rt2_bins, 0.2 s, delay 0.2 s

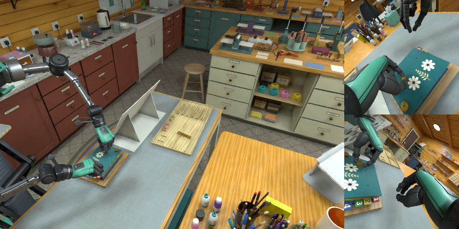R 551 11 133, 32 27 -91, 66 62 42, 3, tips 15 38 124, 23 56 126, 6 56 126, -10 40 66, -21 39 60. L 503 182 89, -10 -13 -99, -82 57 0, 7, tips 15 -31 124, 16 -61 126, 7 -44 64, -10 -41 57, -22 -41 52. Base. Camera 988 -568 977, -12 78 -61, 99 17 1

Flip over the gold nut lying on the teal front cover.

0 128 128 128 128 128 128 246 128 128 128 128 128 128 128 128 128 128 128 128 128 128 128 128 128 129 151 112 126 255 128 128 128 128 128 128 128 128 128 128 128 128 128 128 128 128 128 128
